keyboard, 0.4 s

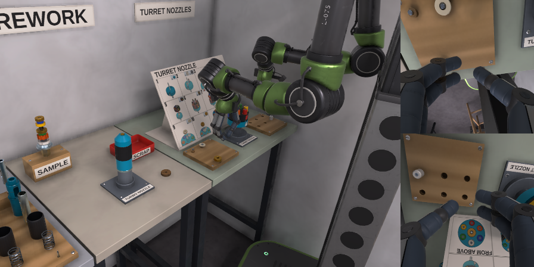R 282 476 1237, 0 100 -1, -49 -1 -87, 22, tips 0 -20 146, 12 19 147, -12 19 147. L 117 509 987, 0 100 0, 83 0 55, 15, tips 0 16 145, 12 -16 146, -12 -16 147. Base. Camera 602, 3 46 89, 100 -6 0

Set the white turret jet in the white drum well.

R> d50 f43 w49 e12
